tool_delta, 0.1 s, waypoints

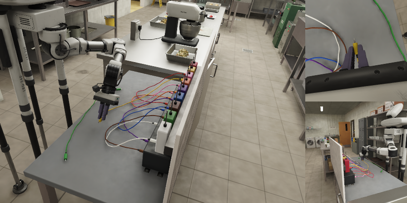R -185 662 847, -18 87 -46, -93 0 37, 10. Base. Camera 717, 5 55 84, 100 -9 0

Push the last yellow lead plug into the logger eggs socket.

R482477482515500476491 B500500500
